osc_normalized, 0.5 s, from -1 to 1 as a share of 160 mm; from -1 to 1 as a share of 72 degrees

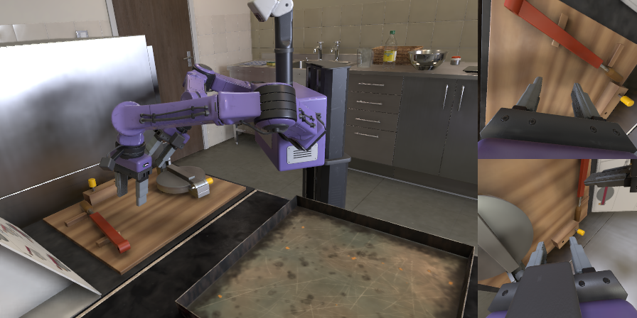R 525 170 121, 70 10 -71, 60 46 65, 46. L 577 328 89, 17 -9 -98, 75 -63 19, 56. Base. Camera 422 1120 489, -15 -91 -39, -98 19 -6

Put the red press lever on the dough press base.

[0.480, -0.029, 0.055, -0.374, -0.190, 0.333, 0.02, 0.245, 0.142, 0.074, 0.135, 0.081, 0.523, -0.19, 0.000, 0.000, 0.000]
